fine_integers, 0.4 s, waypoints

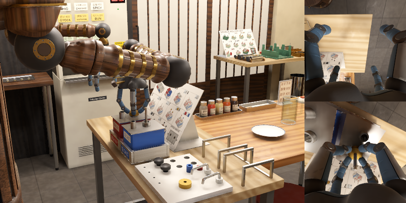R 521 232 143, 0 0 -100, 41 91 0, 37, tips 0 -28 177, 28 -1 178, 0 28 178, -28 -3 178. L 498 570 194, 1 -1 -100, -70 71 -1, 176, tips 0 98 179, 97 0 179, 0 -98 179, -98 0 179. Base. Camera -26 -1191 639, 39 87 -29, 91 -42 -2
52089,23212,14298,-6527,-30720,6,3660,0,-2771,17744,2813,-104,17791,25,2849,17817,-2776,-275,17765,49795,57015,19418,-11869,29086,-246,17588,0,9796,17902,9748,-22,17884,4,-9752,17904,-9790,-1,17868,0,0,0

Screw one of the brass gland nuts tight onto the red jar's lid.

52103,23292,14159,-15987,-27029,16,1349,0,-1940,17357,1531,203,17151,-409,1757,17276,-1353,-347,17060,49804,57011,19419,-11869,29089,-253,17613,0,9830,17920,9754,-14,17876,76,-9839,17935,-9808,68,17855,7,-4,-4
